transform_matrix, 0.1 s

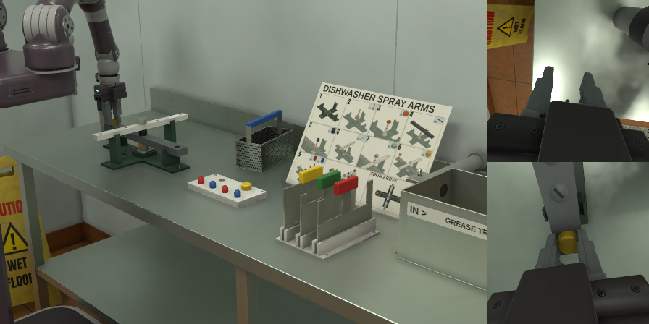R 410 102 870, 0 0 -100, -100 0 0, 26. L 386 328 939, 0 0 -100, 0 -100 0, 38. Base. Camera -827 -1891 1494, 64 70 -32, 73 -68 -2
right matrix: 0.005 -1.000 -0.001 0.410 -1.000 -0.005 0.002 0.102 -0.002 0.001 -1.000 0.870; gripper: 0.026
left matrix: 1.000 0.003 0.004 0.386 0.003 -1.000 -0.002 0.328 0.004 0.002 -1.000 0.939; gripper: 0.038
base: 0.000 0.000 0.000

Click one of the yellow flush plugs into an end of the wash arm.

right matrix: 0.004 -1.000 -0.003 0.410 -1.000 -0.004 0.000 0.102 0.000 0.003 -1.000 0.871; gripper: 0.041
